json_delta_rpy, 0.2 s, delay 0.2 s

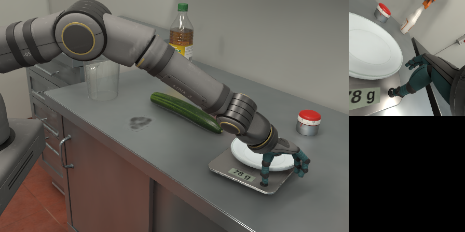R 91 -650 39, 5 -16 -99, 29 -94 17, 68, tips 12 -1 104, 18 79 105, 3 80 105. Camera -614 -414 514, 90 1 -44, 3 -100 5

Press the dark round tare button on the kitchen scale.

{"arm": {"position": {"x": 0.0, "y": 0.4, "z": 0.3}}}
